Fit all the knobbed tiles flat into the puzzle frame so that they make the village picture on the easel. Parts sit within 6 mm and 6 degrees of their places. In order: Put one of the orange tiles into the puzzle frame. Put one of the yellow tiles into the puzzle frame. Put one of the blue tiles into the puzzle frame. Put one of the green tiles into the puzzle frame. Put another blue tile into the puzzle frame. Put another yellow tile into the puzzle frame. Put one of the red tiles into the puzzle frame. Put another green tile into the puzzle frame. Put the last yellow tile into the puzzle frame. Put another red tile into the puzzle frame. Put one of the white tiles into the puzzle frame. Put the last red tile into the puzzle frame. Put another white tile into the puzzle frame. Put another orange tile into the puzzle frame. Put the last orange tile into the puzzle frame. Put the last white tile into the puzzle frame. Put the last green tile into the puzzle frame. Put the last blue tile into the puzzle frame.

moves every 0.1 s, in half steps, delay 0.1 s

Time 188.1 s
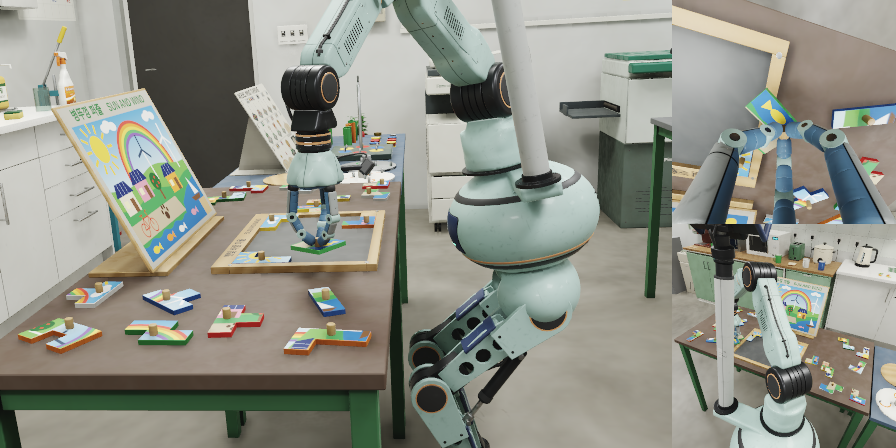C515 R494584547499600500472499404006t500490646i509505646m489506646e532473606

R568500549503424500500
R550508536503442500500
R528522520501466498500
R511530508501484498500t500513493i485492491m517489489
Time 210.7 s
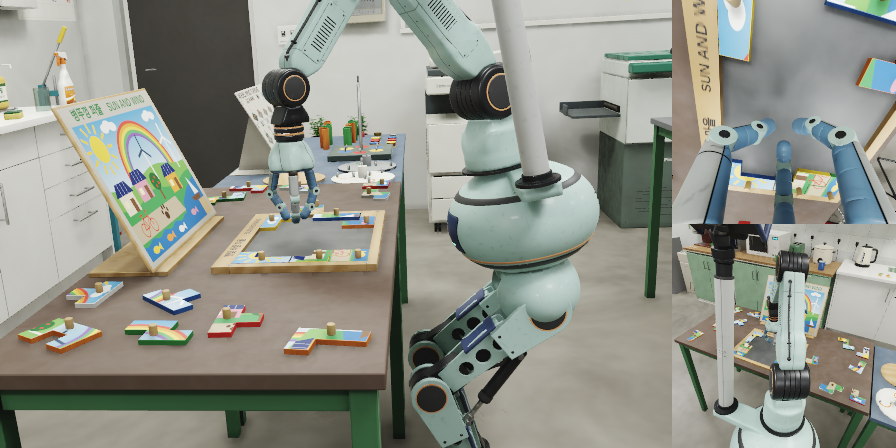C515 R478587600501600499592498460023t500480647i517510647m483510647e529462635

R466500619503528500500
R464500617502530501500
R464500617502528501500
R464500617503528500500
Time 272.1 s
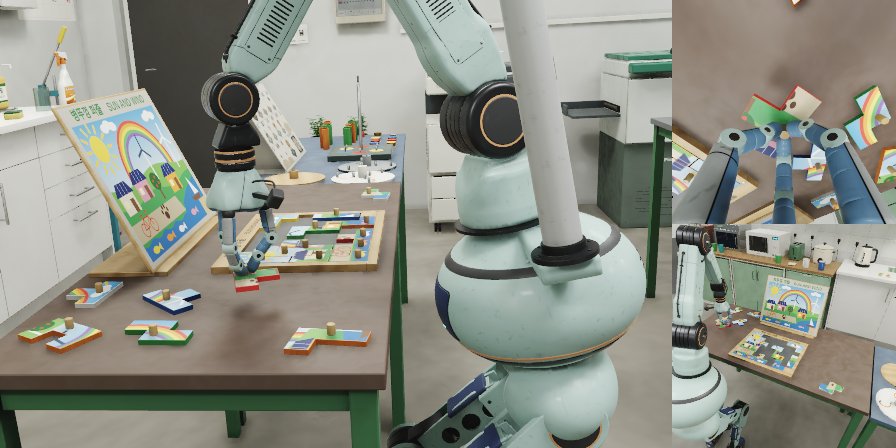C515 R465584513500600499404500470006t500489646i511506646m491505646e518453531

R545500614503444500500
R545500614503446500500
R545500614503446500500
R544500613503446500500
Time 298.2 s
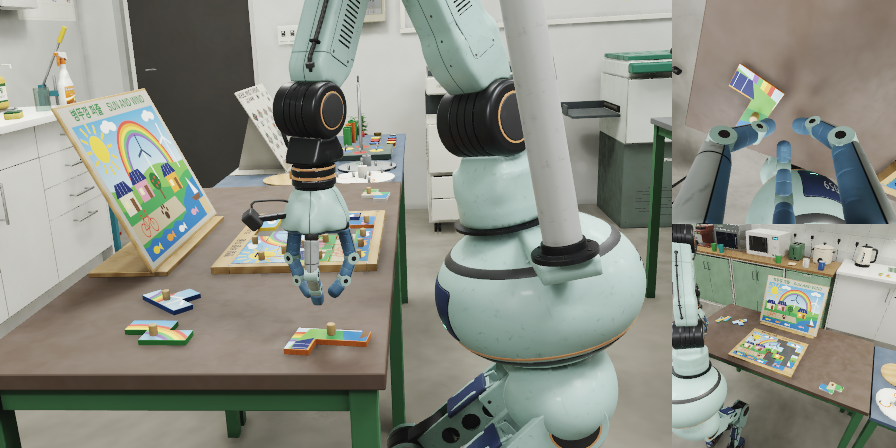C515 R495587484499600502511498599023t500480646i517510647m483510647e525451521

R507514470497488498500
R501516488
R501512496
R500506500
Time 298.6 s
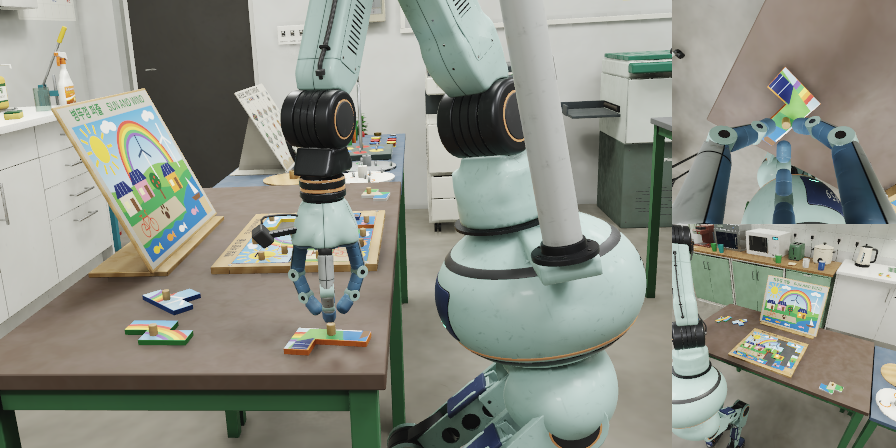C515 R497589476500600500500500600023t500480646i517510647m483510647e523453515

hold
hold
hold
R500504503
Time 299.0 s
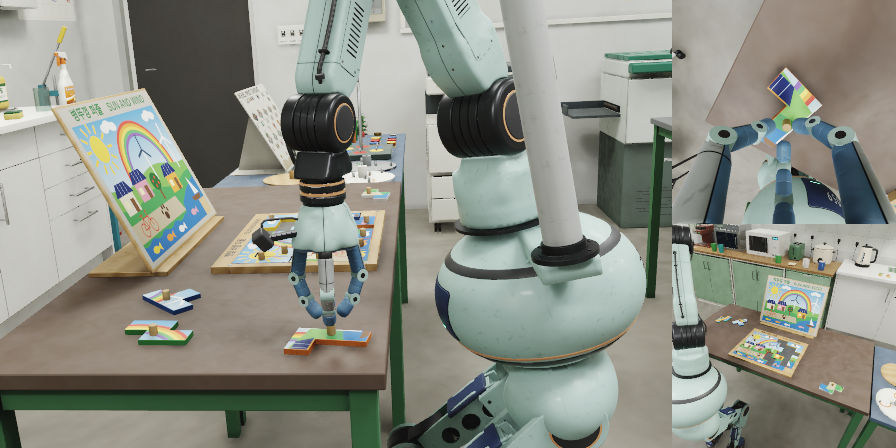C515 R497590476500600500500500600023t500480646i517510647m483510647e522454515

R501508506
R501514506
R500518503
R502518501
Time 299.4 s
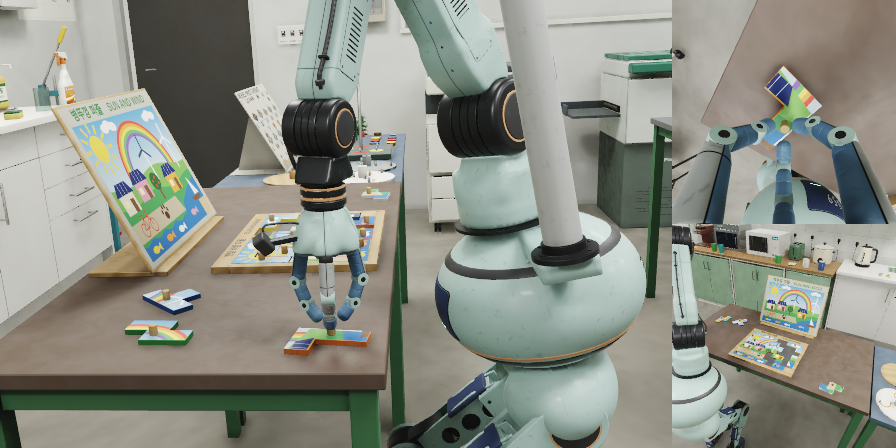C515 R497592477500600500500500600023t500480646i517510647m483510647e521454514

R500514500
R500508500
hold
hold
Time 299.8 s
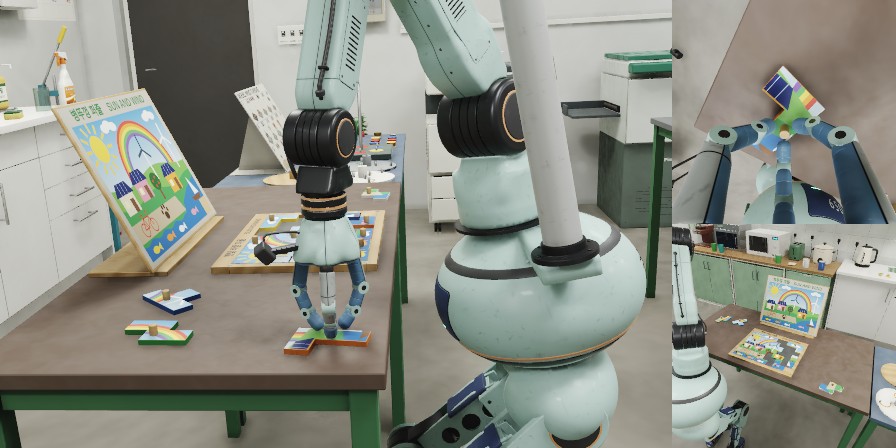C515 R497595477500600500500500600023t500480646i517510647m483510647e519456512

hold
Rt500505500i495497500m504498500
hold
Rt500505500i495497500m505498500
Rt500505500i494497499m505497500
Rt500505500i495497500m505497500
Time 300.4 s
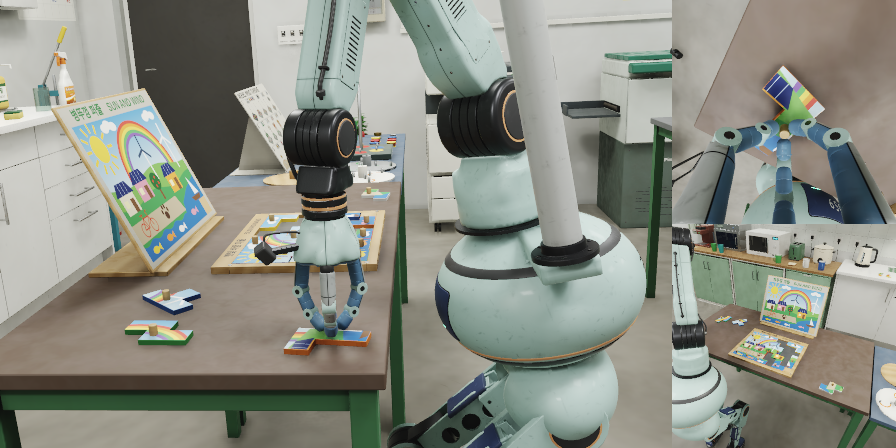C515 R497595477500600500500500600014t500485646i513507647m487508647e519456512

Rt500505500i497498500m505497500
Rt500503498i494497497m505497497
Rt500509494i487492491m513492491
Rt500515491i480489486m519489486
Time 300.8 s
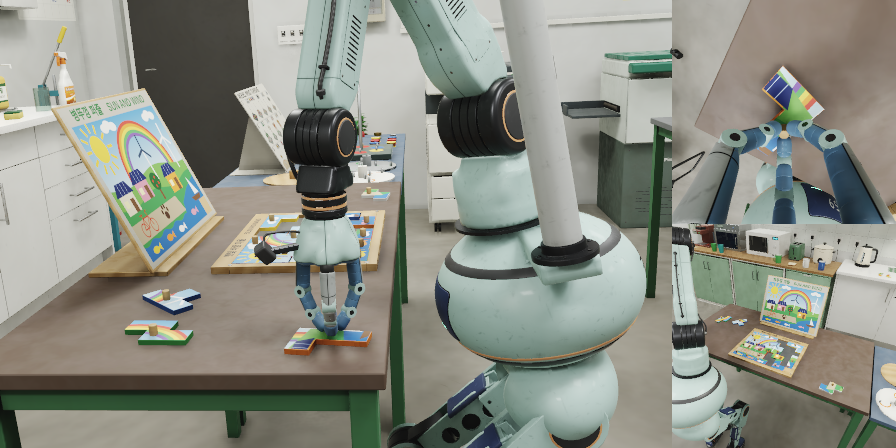C515 R497595477500600500500500600008t500488647i510506647m489506647e519456512

Rt500516491i480489486m520489486
R500496500
R500488500m519489487
R500474500
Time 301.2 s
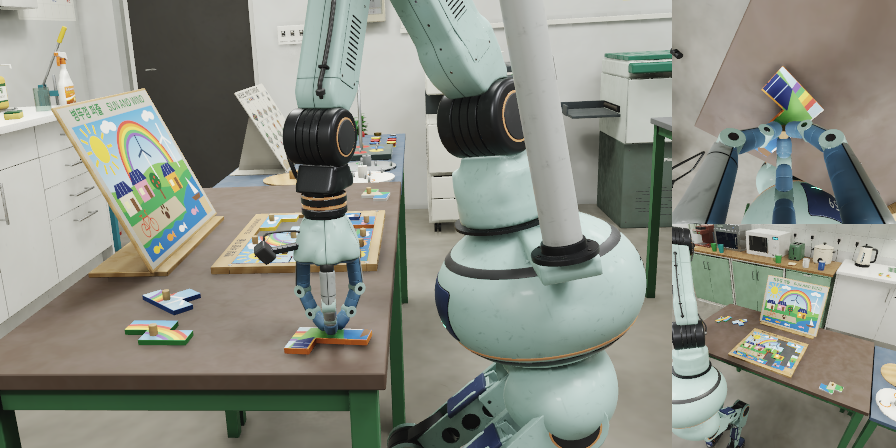C515 R497594477500600500500500600006t500488646i509505646m490506646e519456513

R499456502
R496452512
R492464529500498500500
R483480557
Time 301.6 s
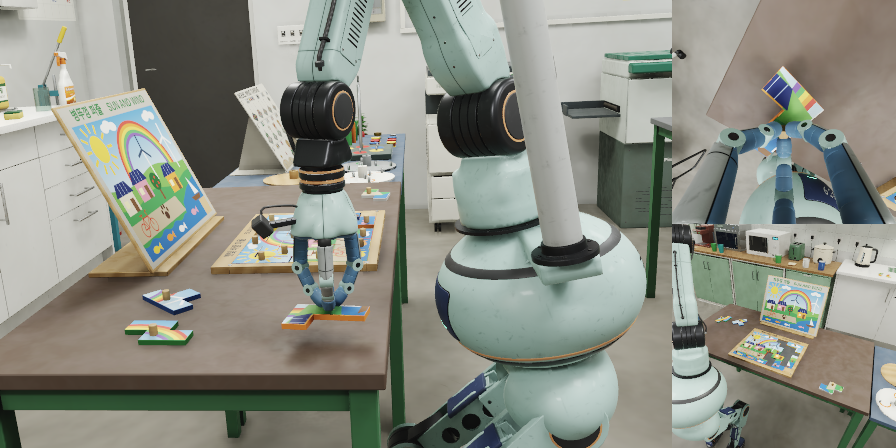C515 R497585479500600500500500600006t500488646i509505646m490506646e525452518

R475492588500498500500
R472498610502498501500
R470498619503496500500
R474500622
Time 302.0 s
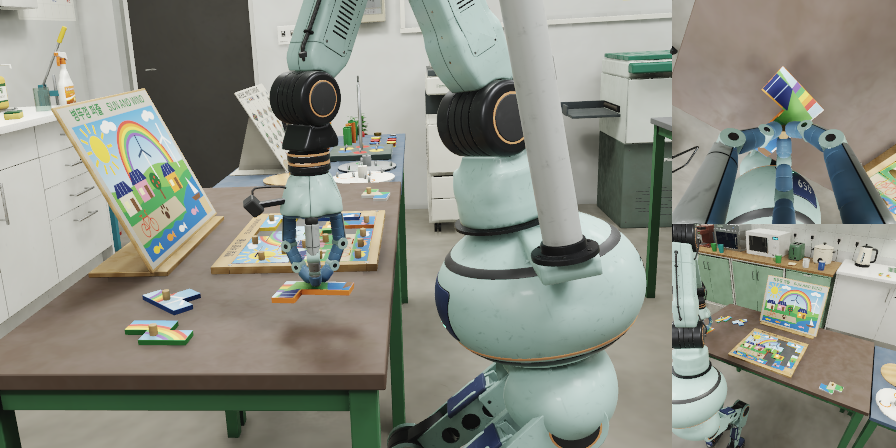C515 R491584499500600499498501600006t500488646i509505646m490506646e528449528

R477500624502498501500
R480500626503496502500
R483500626
R486500625503498500500
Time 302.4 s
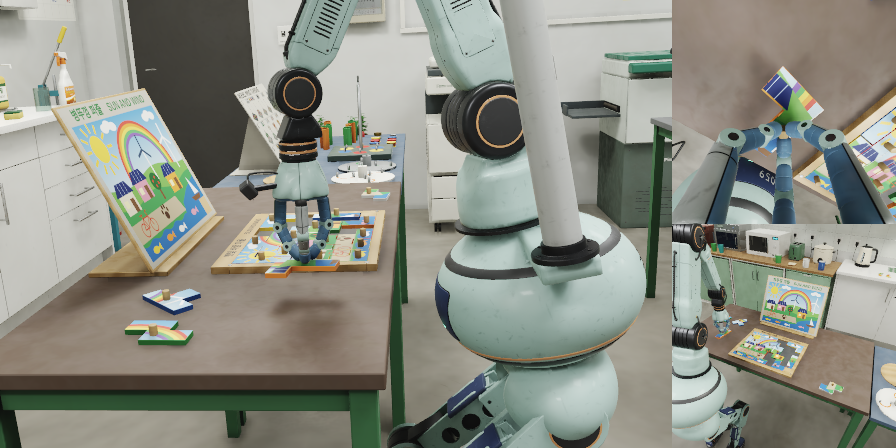C515 R487584526500600499495501600006t500488646i509505646m490506646e531447535

R490500626503496500500
R494500627
R499500628504496501500
R503500628
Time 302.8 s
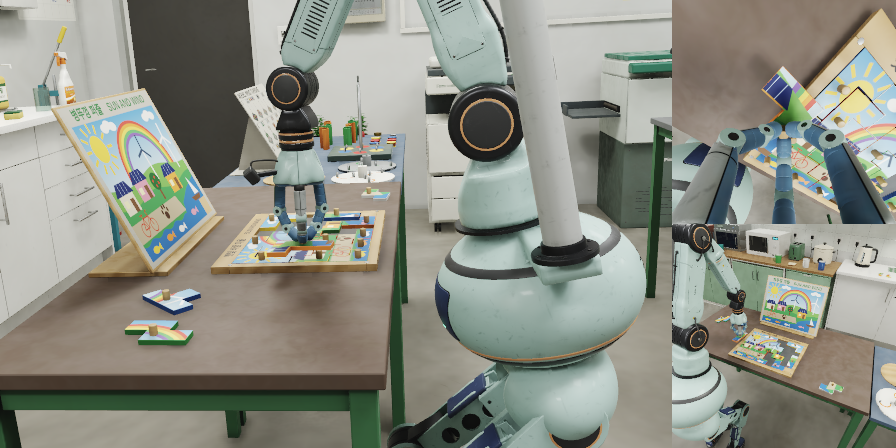C515 R485584553500600499493501600006t500488646i509505646m490506646e530448541

R507500626503498500500
R510502629503496500500
R513502625
R517500626504498498500
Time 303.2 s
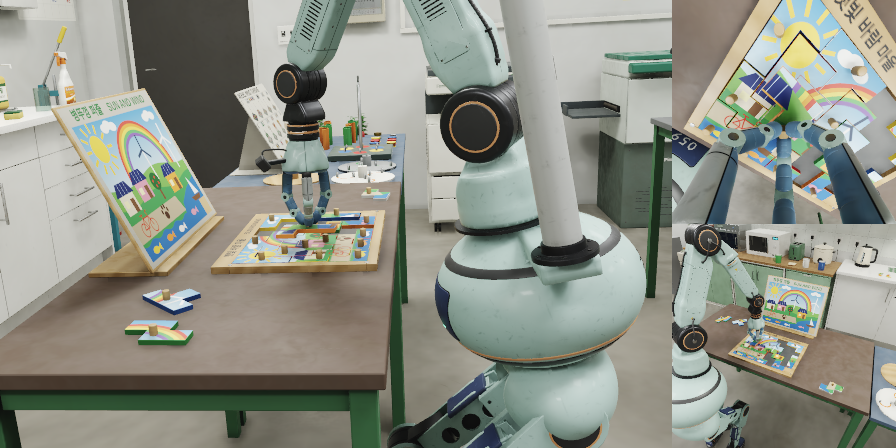C515 R486584581500600499490501600006t500488646i509505646m490506646e527450549

R523500625504496498500
R527502626
R531502624503498500500
R531500614503496500500
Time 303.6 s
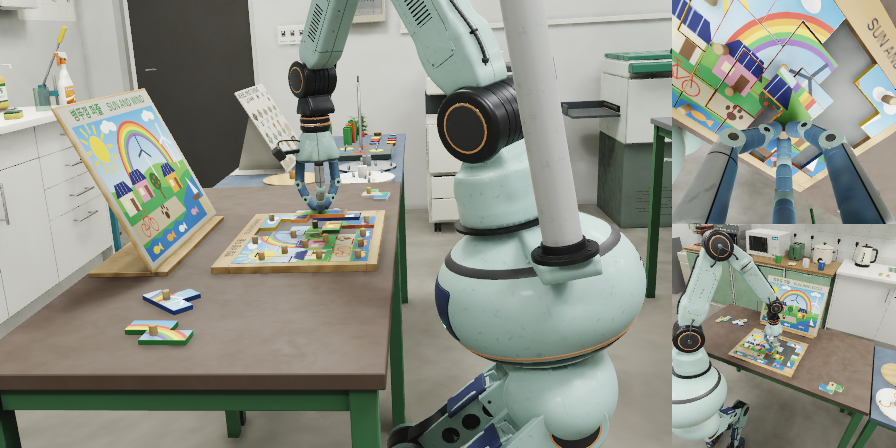C515 R491584608500600499489501599006t500489646i509505646m490506646e523454561

R531502597
R526512570
R512528541i482488486m518489487
R503534517
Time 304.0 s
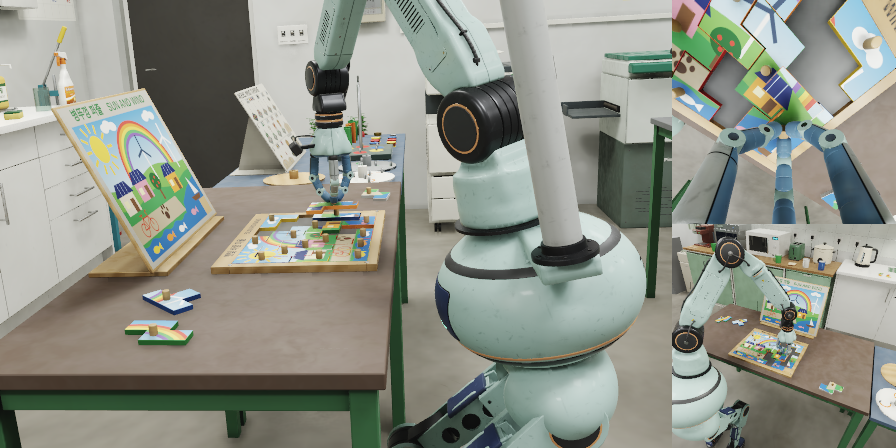C515 R497585625500600499487501599006t500489646i509505646m490506646e523458572

R501528506
R502518501
R501508498
hold
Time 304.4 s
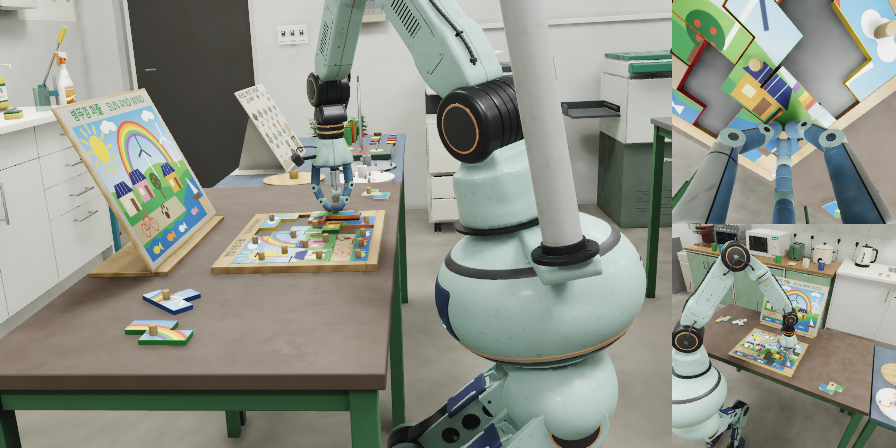C515 R497591628500600500487500599006t500488646i510505646m490505646e521462577

hold
hold
R497500500501496498500i481489488
R494502501502494497500
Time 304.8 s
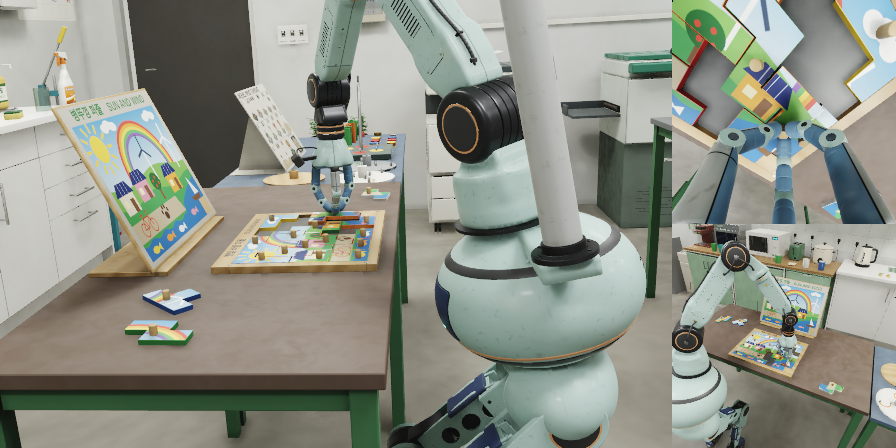C515 R497591627500600500487500599006t500488646i510505646m490505646e521462577

R496504502
R499506502
R500508500
R501510498
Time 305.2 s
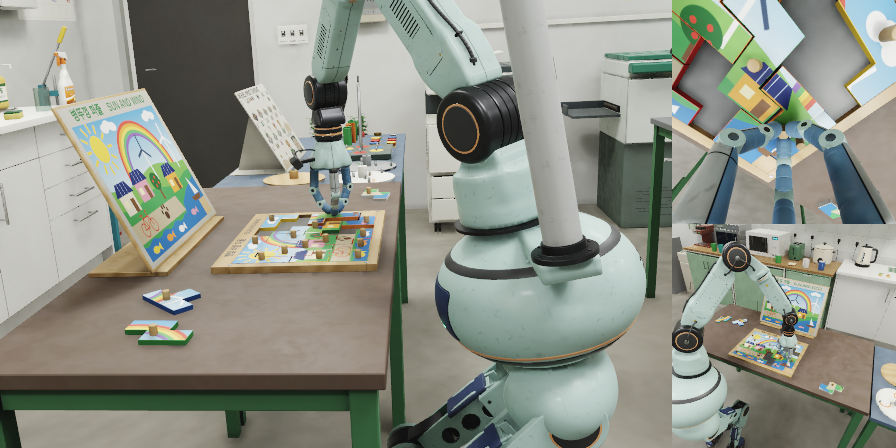C515 R496592628501600501484499599006t500488646i510505646m490505646e520462577

R501510498
R503510500
R503506500
R502502501
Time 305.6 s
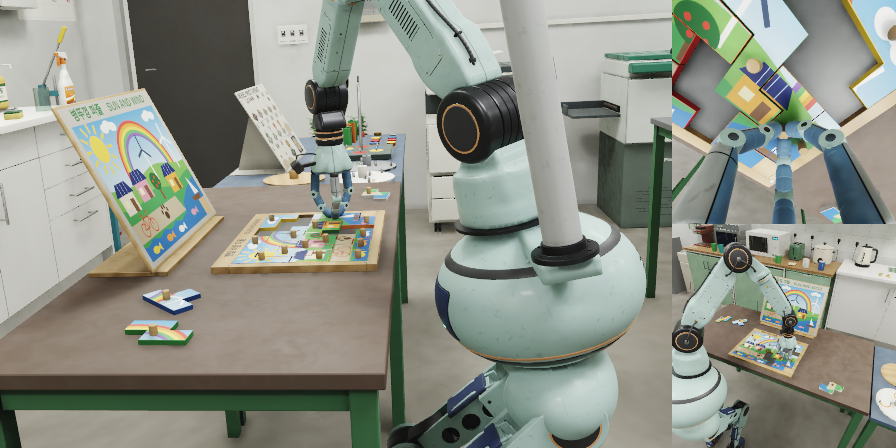C515 R497594627501600501484499599006t500489646i510505646m490506646e519463578

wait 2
R500504500
R500506500502500501500
R501508498
R501508498502500501500
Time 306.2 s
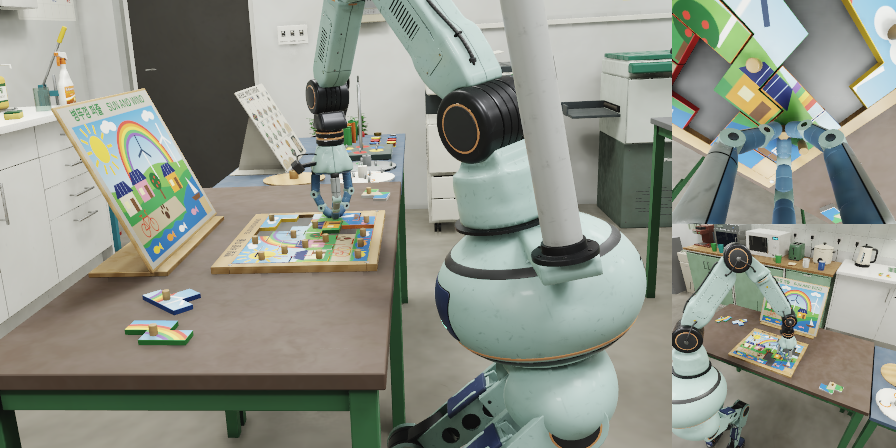C515 R497594627501600502485498599006t500489646i509505646m490506646e519463578

hold
hold
R500504500
R500500500501500498500
R500494500504500498500
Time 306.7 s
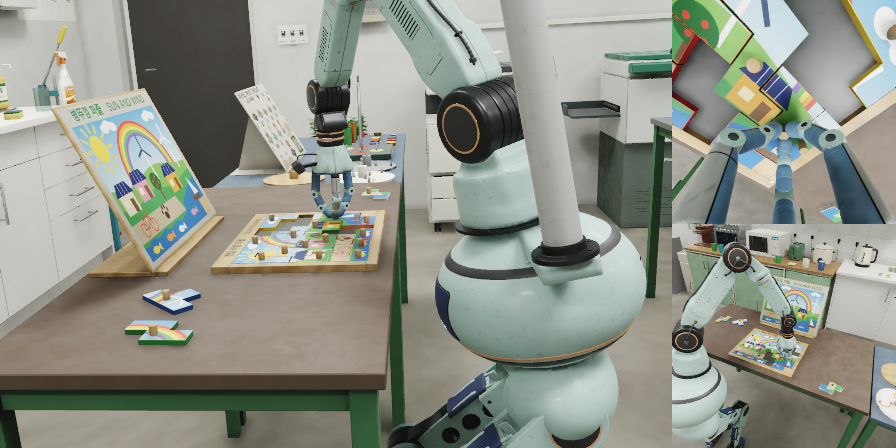C515 R497594627500600502485498599006t500489646i509505646m490506646e520463577

R498488499504500498500
R497488500504500498500
R499490502
R500494500501500498500
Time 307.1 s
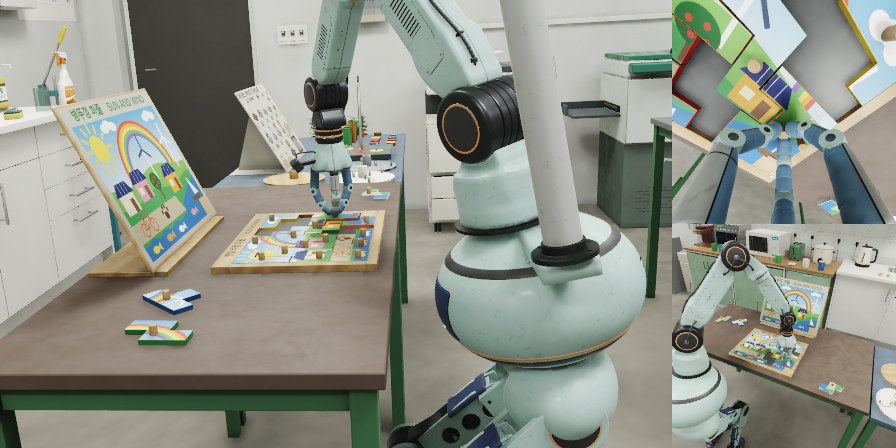C515 R497592627501600505484496599006t500489646i510505646m490506646e520462576

hold
hold
hold
R500500500498500503500
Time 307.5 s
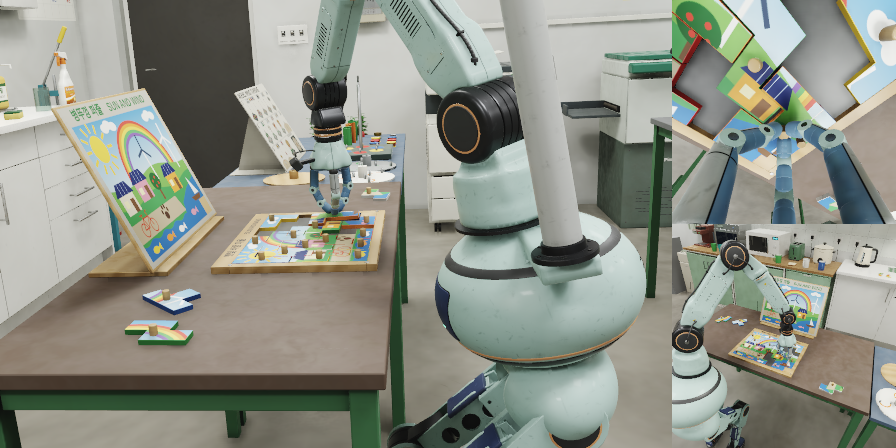C515 R497591627502600506484495599006t500489646i510505646m490506646e520461575

R500500500495500506500
R500502500496500505500
R500504500i481489486m517488488
R500508500
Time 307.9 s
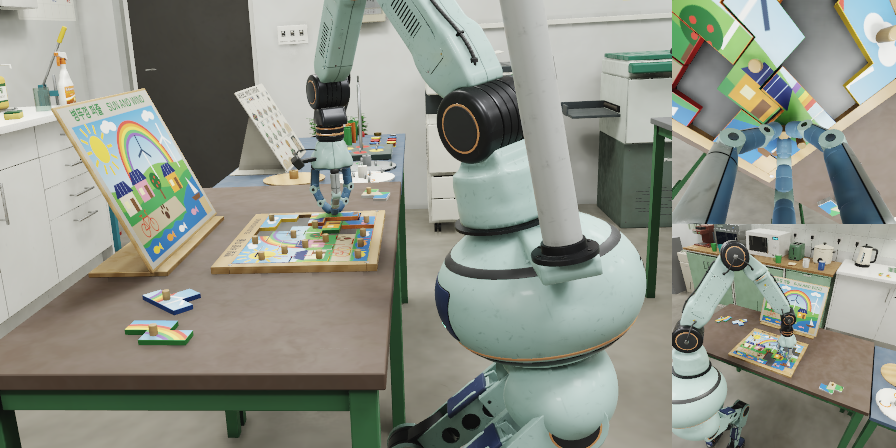C515 R497592627499600503484496599006t500489646i510505646m490506646e521461576

R500510500
R503512500
R504512501
hold
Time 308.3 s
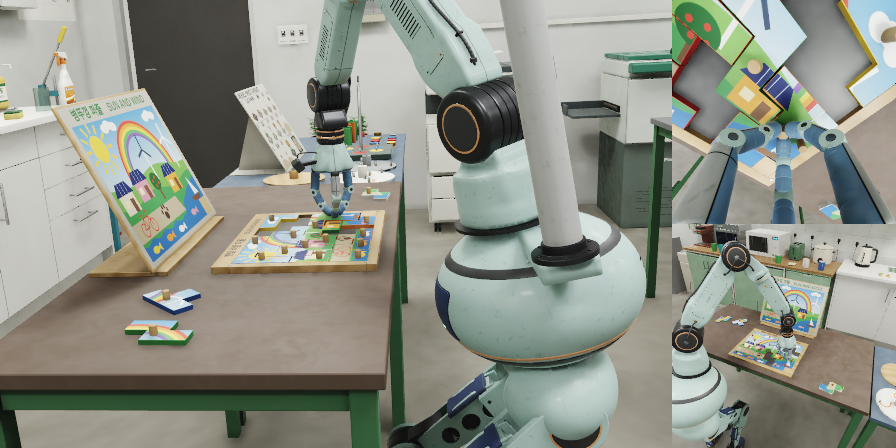C515 R497593627499600504484496599006t500488646i509505646m490505646e520462577

hold
hold
R500506500502500501500
hold
R500508500502500501500
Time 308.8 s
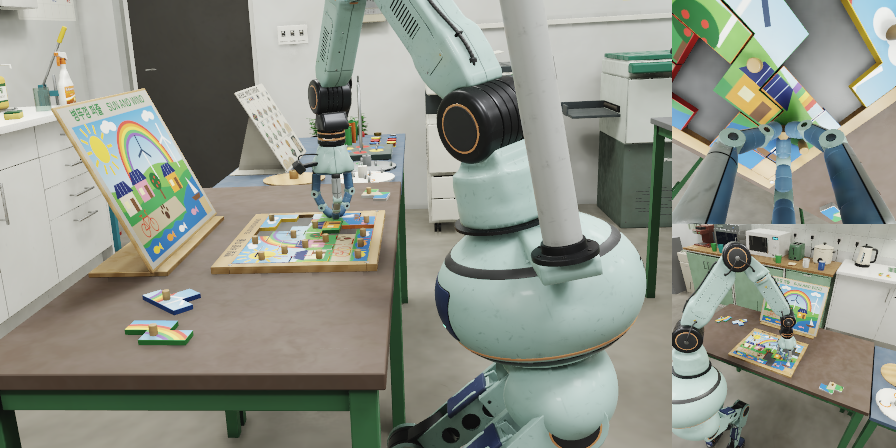C515 R497594627499600504485496599006t500489646i509505646m490505646e520462577

R500510500502500501500
hold
hold
R500506500503498500500
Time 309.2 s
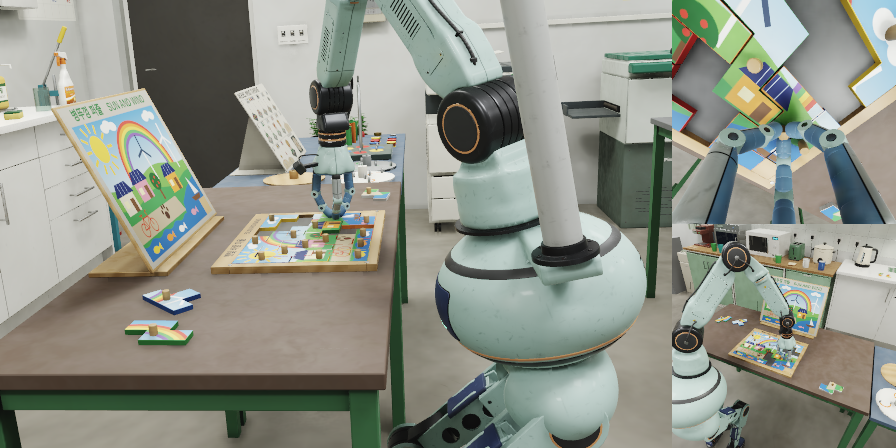C515 R497594627498600505485495599006t500489646i509505646m490505646e520462577

R500502500
R499494502501498498500
R499488502504498498500
R497488500i482489488m518489489
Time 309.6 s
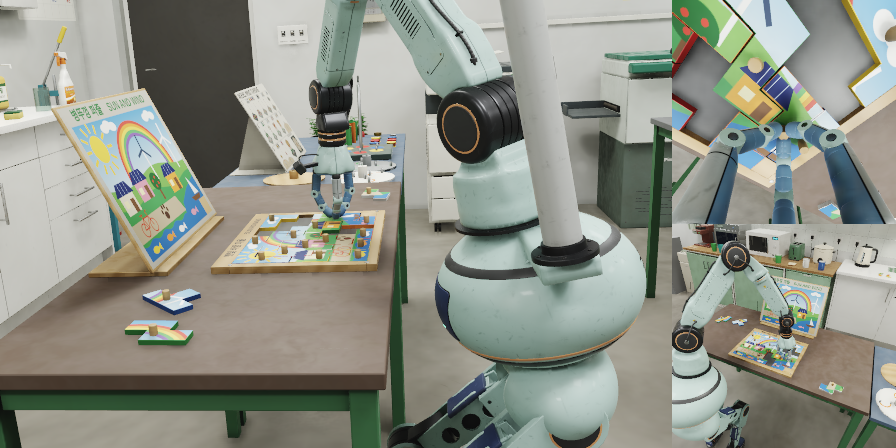C515 R497594627499600506483494598006t500489646i509505646m490505646e520462576

R497490500503498500500
R499494502
hold
hold
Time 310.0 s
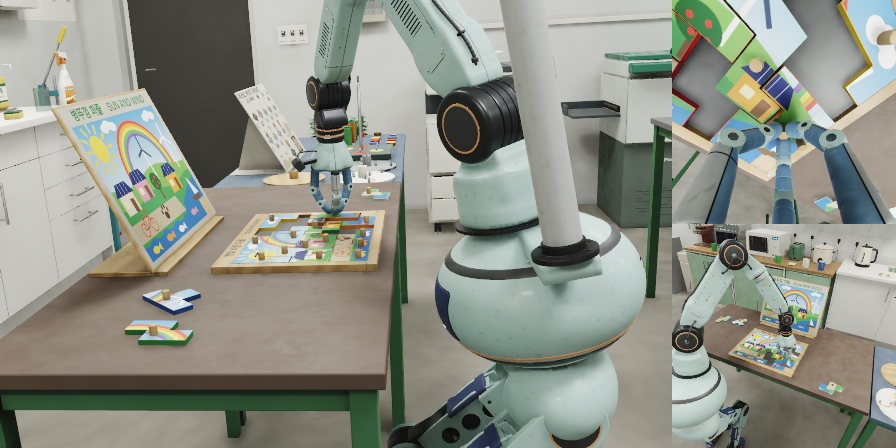C515 R497591627499600508482492598006t500489646i509505646m490505646e521460574

R499502502497500500500
R500506503496498499500
R500510503496498499500m519489487
R499510502
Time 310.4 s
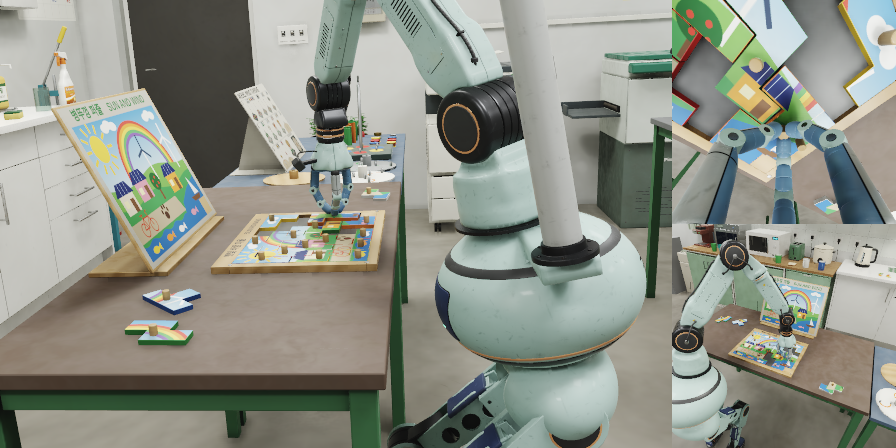C515 R497592627499600506481494598006t500489646i509505646m490505646e520461575

R502510501
R504510501
hold
hold
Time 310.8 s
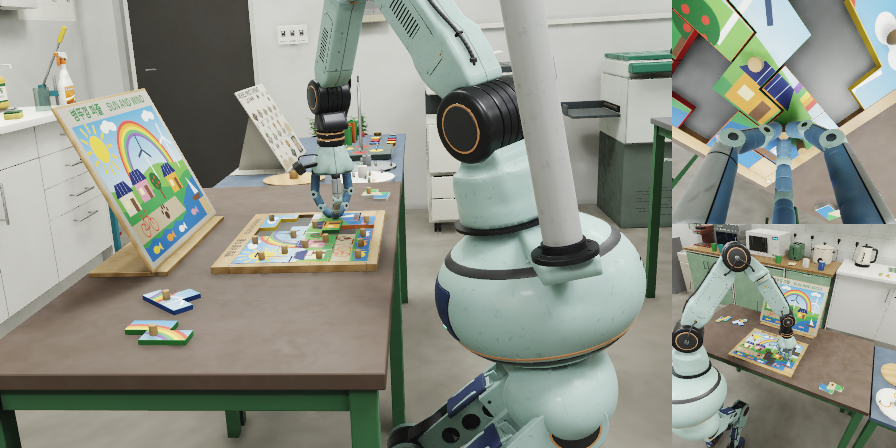C515 R497594628499600505481495598006t500489646i510505646m490505646e520462577

R503506500
R503508500502500501500
R503510500
R502512501502500501500
hold
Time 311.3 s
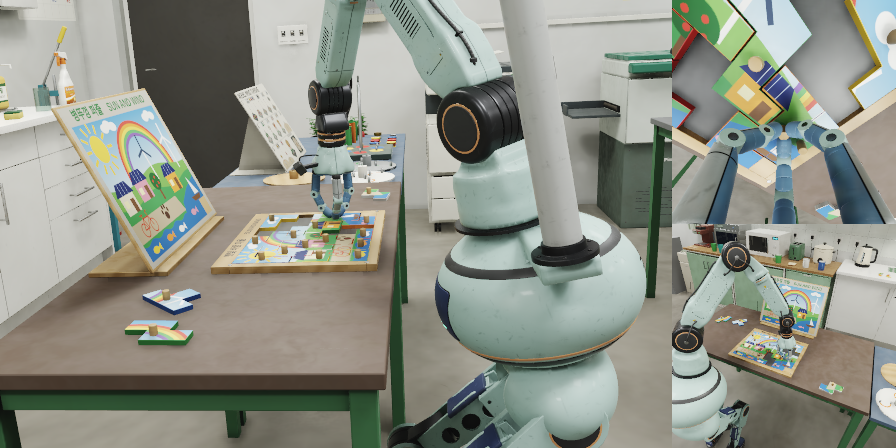C515 R497594627499600506481494598006t500489646i510505646m490506646e520462577

hold
R502508501
R502504501500500500500
R500496500502500501500
R500490500
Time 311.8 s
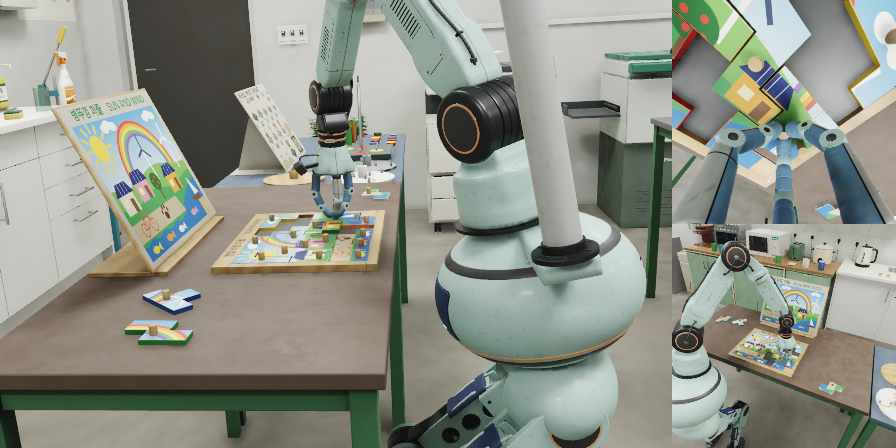C515 R497594628498600506481493598006t500489646i510505646m490505646e520462576

R500488500502500501500
R499490502
R499494502
hold
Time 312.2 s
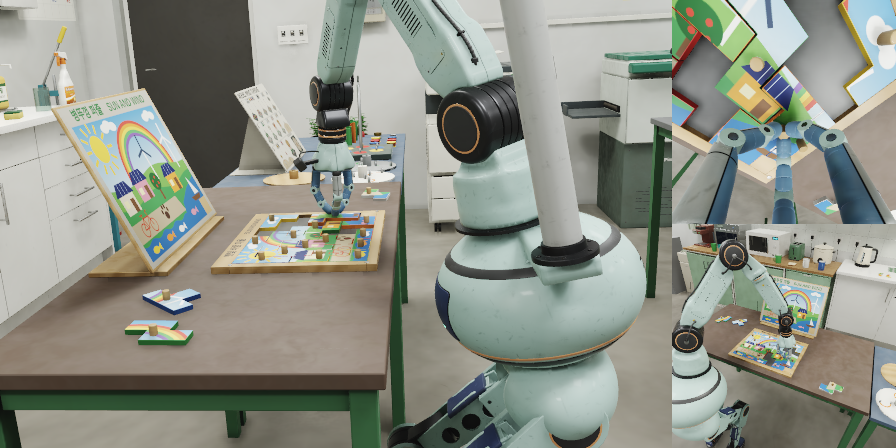C515 R497592627497600507481492598006t500489646i509505646m490505646e521461575

hold
R499502502503498500500
R499504502
R499508502
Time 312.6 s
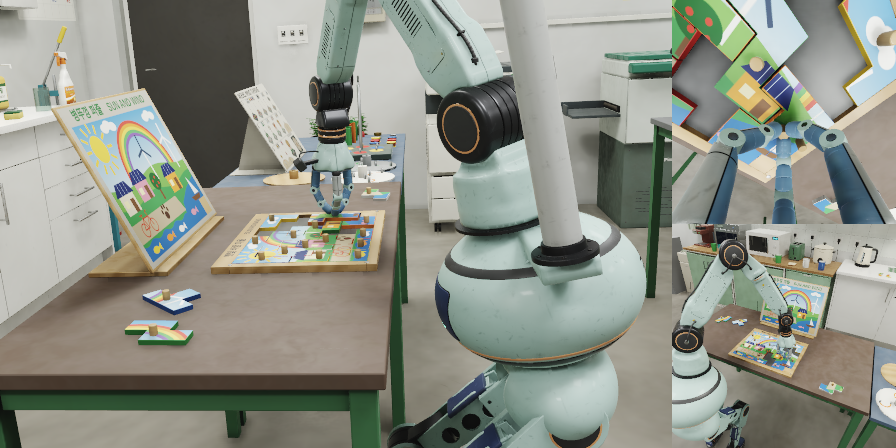C515 R497592627497600508481492598006t500489646i509505646m490505646e521460575

R499512502
R502510501
R504508501
R504506501
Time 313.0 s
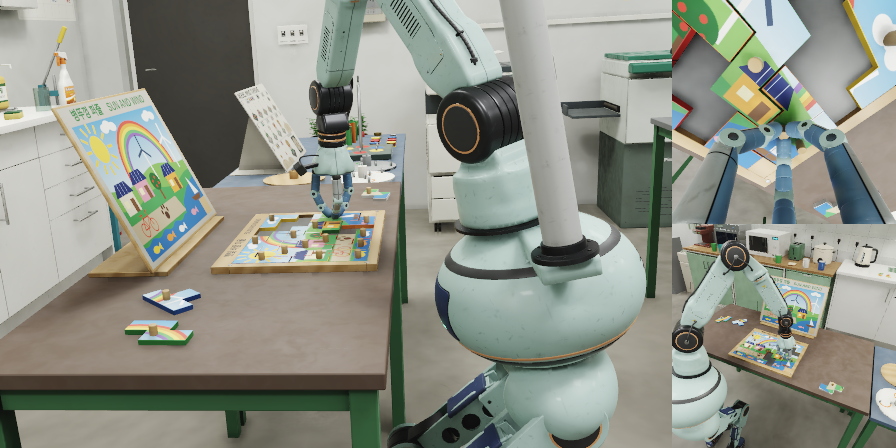C515 R497594627497600508481491598006t500489646i510505646m490505646e520461576

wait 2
R502508501
R502510501502498501500
hold
R503512500502500501500
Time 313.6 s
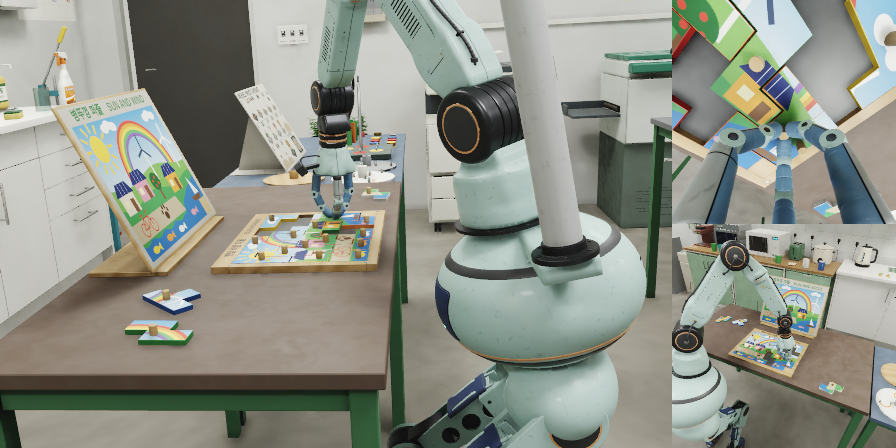C515 R497594627497600509480490597006t500489645i510505646m490506646e520461576

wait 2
R502508501
R502504501500500500500
R502498501
R502492501502500501500
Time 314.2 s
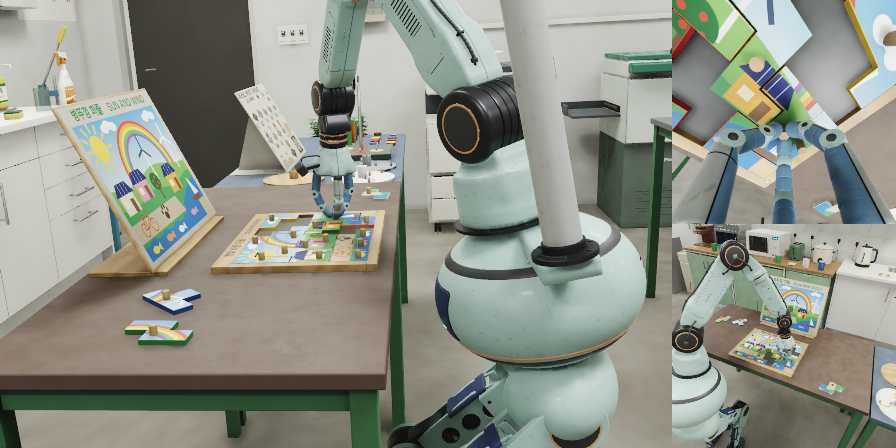C515 R497594627496599510480490597006t500489645i510505646m490506646e521461575

R499488502
R499488502502498501500i482488487m519490488
hold
hold
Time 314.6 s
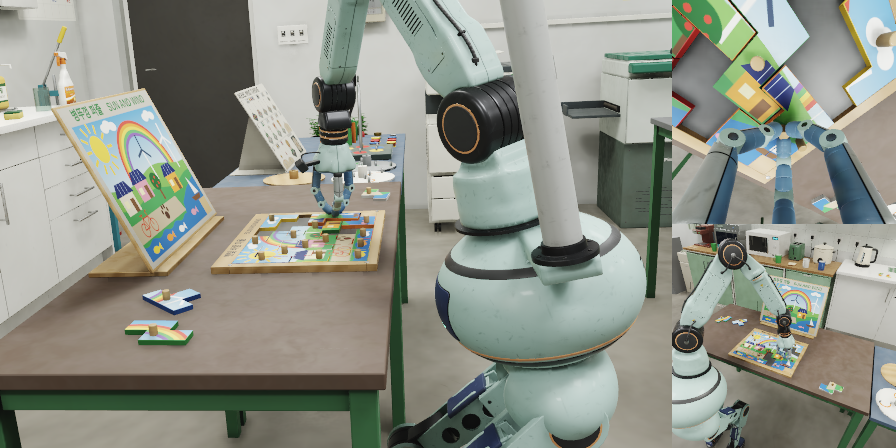C515 R497592627495599510480489597006t500489646i510505646m490505646e522460574

hold
hold
hold
hold
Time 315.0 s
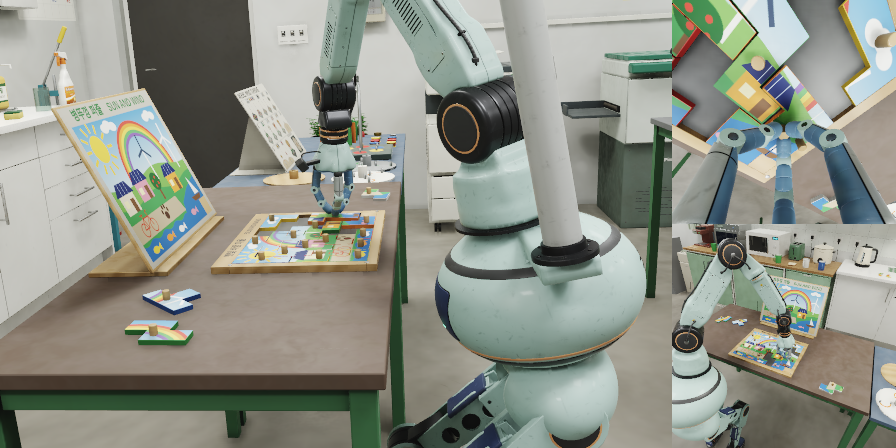C515 R497592627495599510479489597006t500489646i510505646m490506646e522460574

hold
R497502500501500496500
R496504502503500492500
R496506502
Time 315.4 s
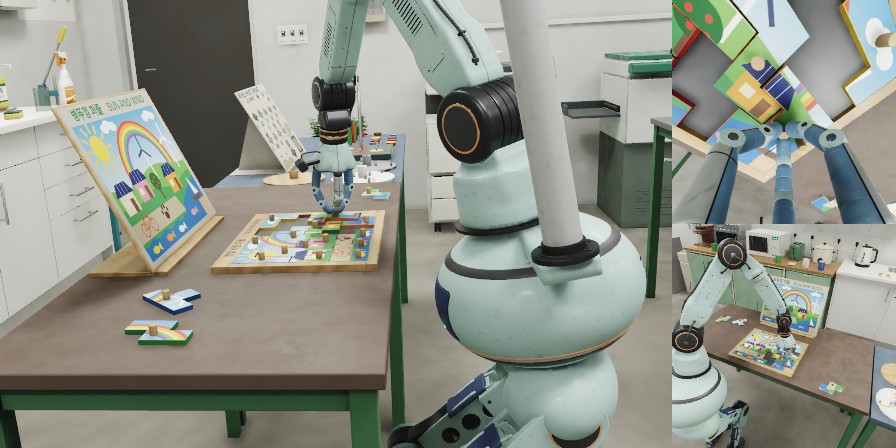C515 R497592627496599510479489597006t500489646i510505646m490506646e521460574

R499508502502500497500
R502510501
R503510502
R503506502
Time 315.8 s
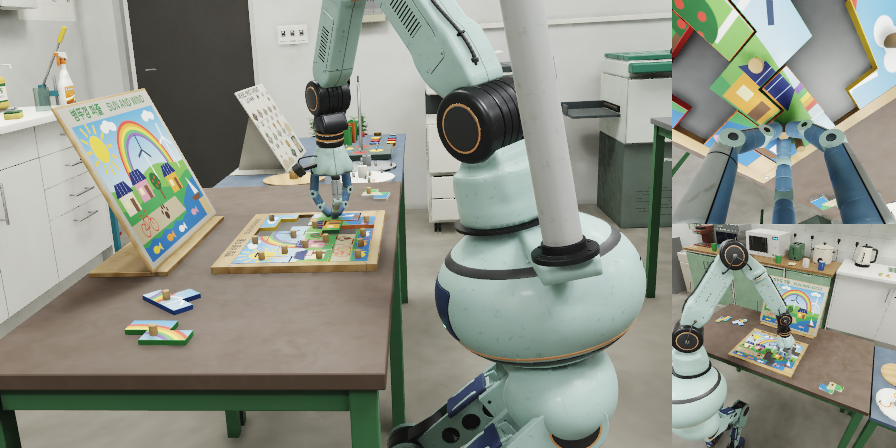C515 R497594627500599512479488597006t500489646i510505646m490506646e520461574

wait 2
Rt500508496i490494494m510495494
Rt500501500i499500500m501500500
Rt500498500i502501500m498501500
Rt500496500i503502500m497502500
Rt500494500i506503500m494504500
Rt500493500i506504500
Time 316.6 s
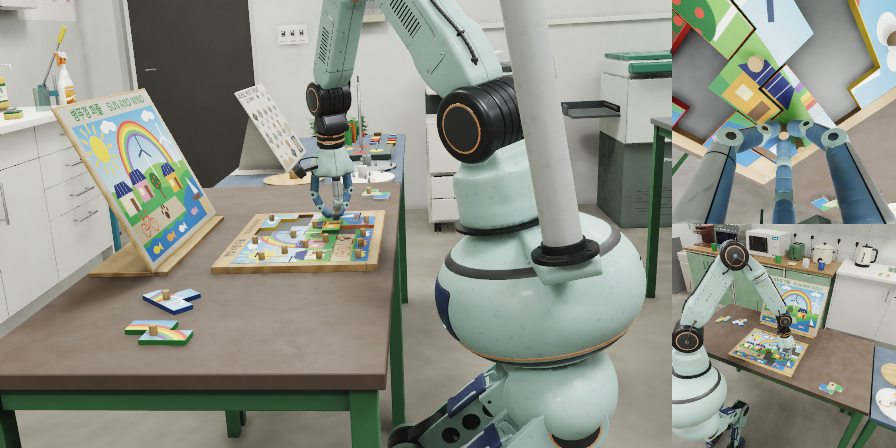C515 R497594628499599512479488597010t500486646i512506647m489506647e520461575

R501502498t500493501i504503500
Rt500494501i501501500
R500494500t500494502
R500482500
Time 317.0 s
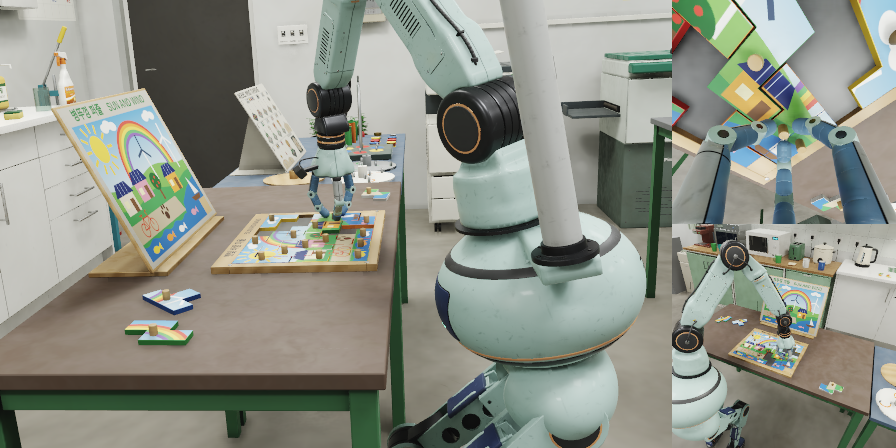C515 R497594628499599512479488597023t500481645i517510646m483510647e520461575

R500472503500502500500t500500501
R504468508500506500500t500504500
R510472527497522500500
R516488553496542502500
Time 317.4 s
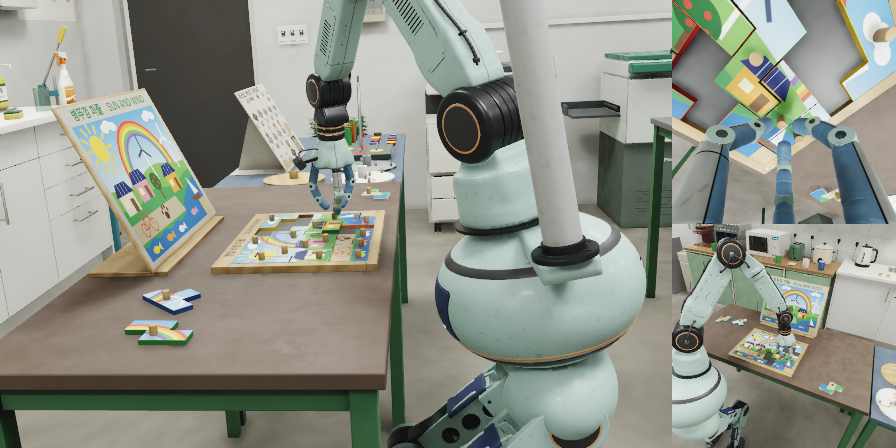C515 R497589628500599512481488597025t500478647i517509646m483510647e522459572

R524498576494556501500
R531500597494566501500
R534500603496570502500
R535500605496572502500
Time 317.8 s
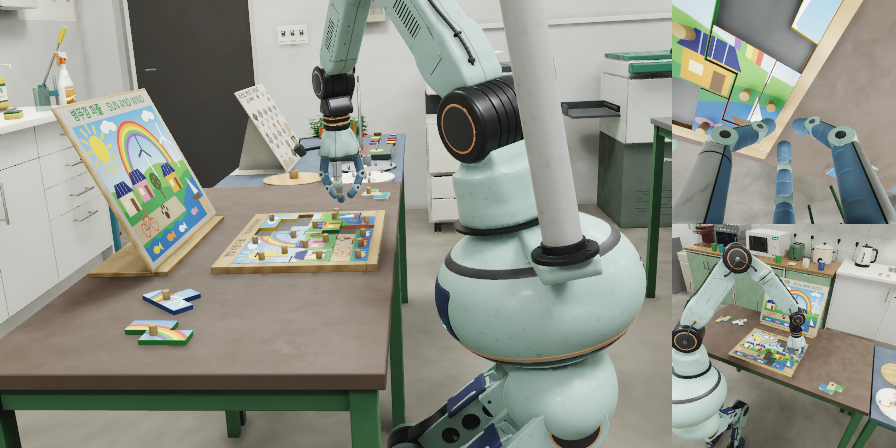C515 R502587644503600508521492597023t500480647i517509646m483510647e523463582

R535500605498572503500
R534502603498570503500
R534502603499570504500
R535500605499572504500
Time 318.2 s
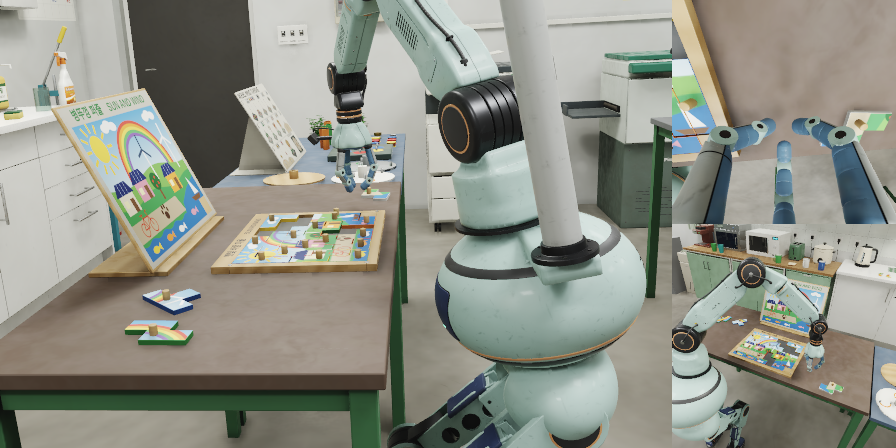C515 R510587667504600502569496572023t500480647i517509646m483510647e526474598

R533500598499568504500
R528500587502562504500
R520504564502548504500
R511510535500530503500
